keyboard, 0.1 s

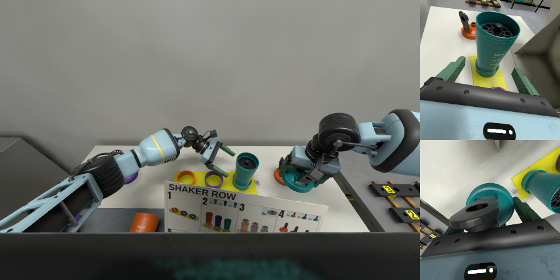R 300 428 246, 0 100 0, -93 0 37, 95. L 81 499 354, 83 47 -31, -35 1 -94, 104. Base. Camera 616, 0 71 71, 100 0 0

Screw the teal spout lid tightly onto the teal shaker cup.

R> a25 r3 w14 q11 x17
